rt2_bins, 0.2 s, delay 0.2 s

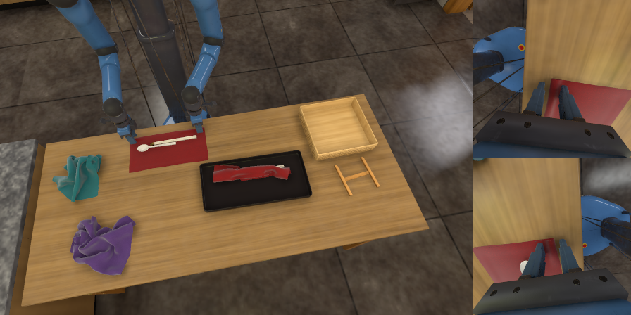R 295 -200 14, 7 0 -100, -100 1 -7, 30. L 295 119 14, 7 0 -100, 100 -1 7, 30. Base. Camera 1028 191 1121, -44 6 -90, 18 98 -2

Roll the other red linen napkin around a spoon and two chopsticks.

0 128 128 129 128 128 128 187 128 128 128 127 128 128 178 128 128 128
